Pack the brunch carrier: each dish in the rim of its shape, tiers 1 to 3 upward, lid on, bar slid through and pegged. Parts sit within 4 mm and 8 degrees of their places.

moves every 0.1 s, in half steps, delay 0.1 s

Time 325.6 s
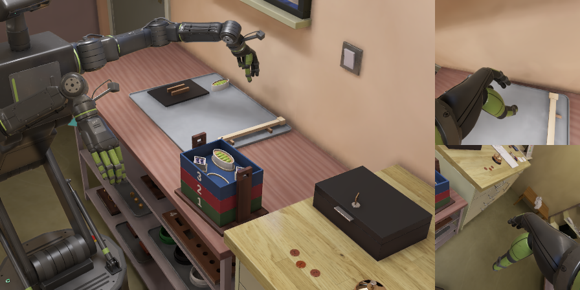C532 R427711553500600501564501423096t515488623i521606624m504606625r487607622l472604602e341688551 L531736743519597484469490405052t515487624i523420625m506419625r490460566l478461560e443698754

L469512569498462493500e475516517
L468512568498464493500
L466510567498464493500
L462510569499464494500
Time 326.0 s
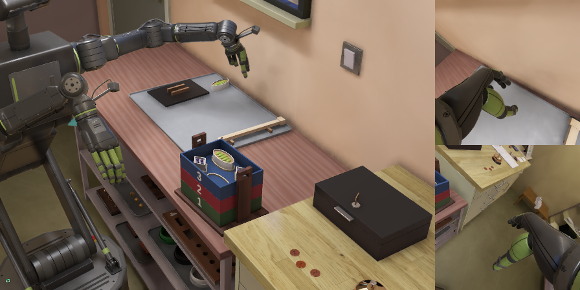C532 R427711553500600501564501423096t515488623i521606624m504606625r487607622l472604602e341688551 L526739758528595488496489401052t515487624i523420625m506419625r490460566l478461560e437701758

L461512568499464494500
L461512568499464494500
L461512568500462493500
L459510567500462493500e481516509
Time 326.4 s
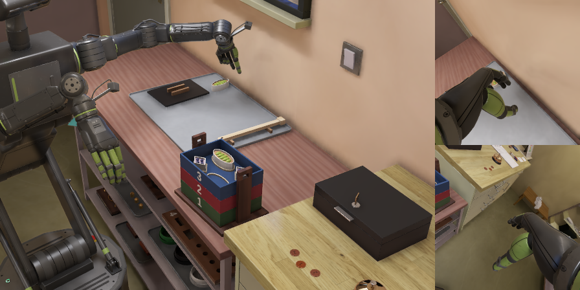C532 R427711553500600501564501423096t515488623i521606624m504606625r487607622l472604602e341688551 L518742774535594496523488403052t515487624i523420625m506419625r490460566l478461560e431703761

L457512565502464494500
L459512567502464494500
L460514565502464494500
L462522559502468494500
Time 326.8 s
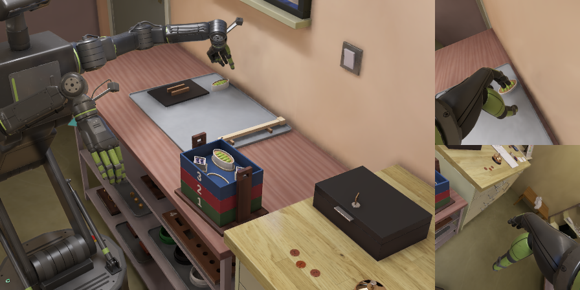C532 R427711553500600501564501423096t515488623i521606624m504606625r487607622l472604602e341688551 L509745789539592508548487413052t515487624i523420625m506419625r490460566l478461560e426706764

L469534546502474497500
L475548534501480498500
L486554519501488498500
L492552507
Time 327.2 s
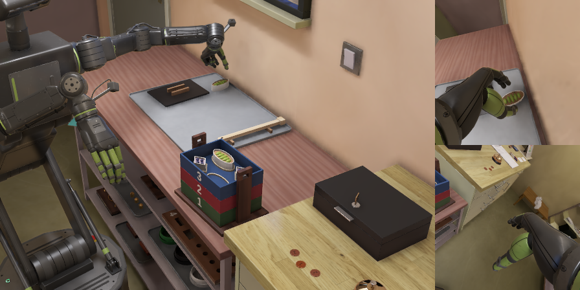C532 R427711554500600501564501423096t515488623i521606624m504606625r487607622l472604602e341688551 L502753800540590517565486425052t515487624i523420625m506419625r490460566l478461560e424708764

L497538500
L498520499
L498506499
hold
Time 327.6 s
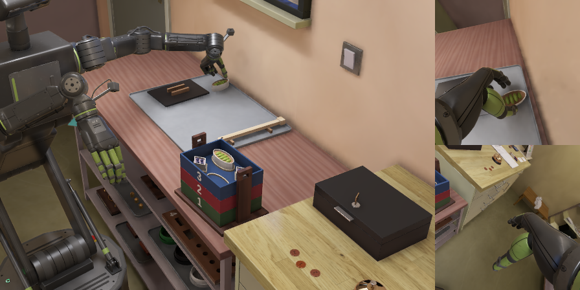C532 R427711554500600501564501423096t515488623i521606624m504606625r487607622l472604602e341688551 L502762802540590518566486426052t515487624i523420625m506419625r490460566l478461560e424710764

hold
hold
hold
L500498497
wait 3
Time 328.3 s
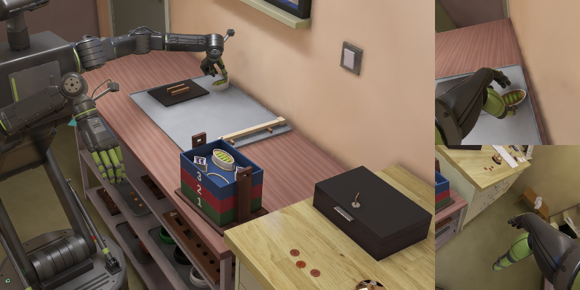C532 R427711554500600501564501423096t515488623i521606624m504606625r487607622l472604602e341688551 L502763801540590518566486426052t515487624i523420625m506419625r490460566l478461560e424710764

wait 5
L498504499
L500512500
L500522500
L498530499
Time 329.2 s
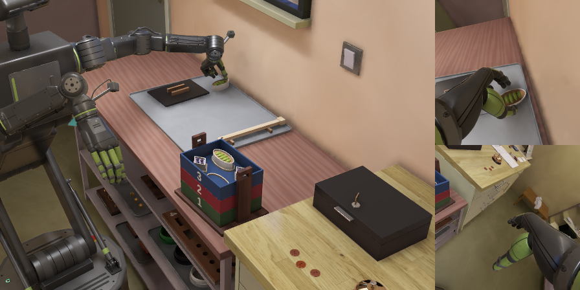C532 R427711554500600501564501423096t515488623i521606624m504606625r487607622l472604602e341688551 L502765801539590518566486426052t515487624i523420625m506419625r490460566l478461560e424711763

L498532499
L498528499e503518492
L498518499e502514494
L496510499
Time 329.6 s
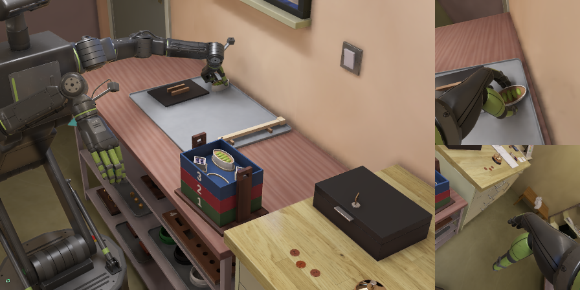C532 R427711554500600501564501423096t515488623i521606624m504606625r487607622l472604602e341688551 L502772801540590518566486426052t515487624i523420625m506419625r490460566l478461560e425713762

hold
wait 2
Lt500495500i500505500m500505500
hold
Lt500495500i500505500m500505500
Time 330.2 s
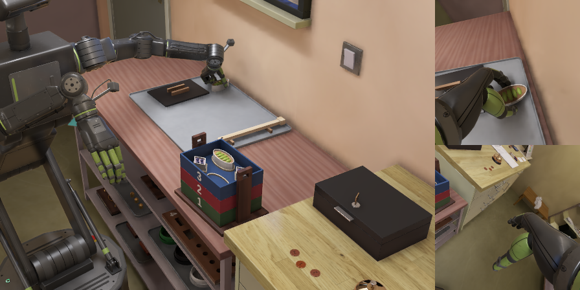C532 R427711553500600501564501423096t515488623i521606624m504606625r487607622l472604602e341688551 L502773801540590518566486426051t515486624i523421625m506420625r490460566l478461560e425714762

Lt500496500i500505500m500505500
Lt500496500i500505500m500505500
Lt500501500i500505500m501500500
Lt500497500i500501500m500501500
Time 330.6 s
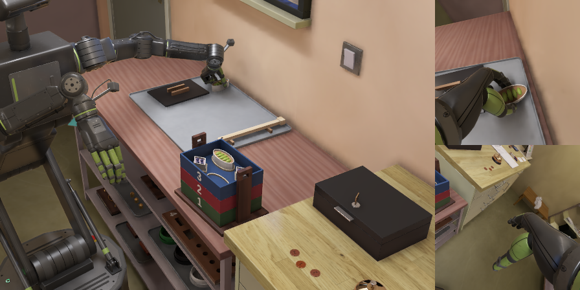C532 R427711554500600501564501423096t515488623i521606624m504606625r487607622l472604602e341688551 L502773801540590518566486426041t515482625i524427626m506426625r490460566l478461560e425714762

Lt501490498i500503499m500503499r500500498l500500498
Lt501484497i499505499m499507498r500500497l501500497
hold
Lt501485498i499508499m500508498r500500497l501499497
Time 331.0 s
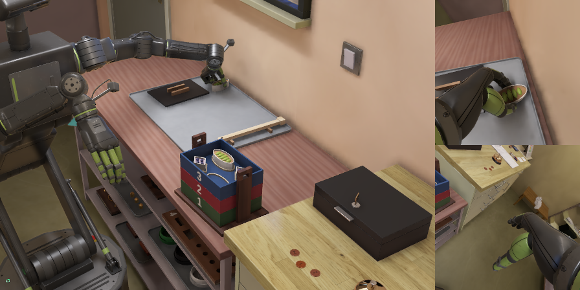C532 R427711553500600501564501423096t515488623i521606624m504606625r487607622l472604602e341688551 L502773801540590518566486426039t515481624i524427625m506426625r490460564l478461558e425714762

Lr500500497
Ll501499498
Lt501485497r500500497l500500498
hold
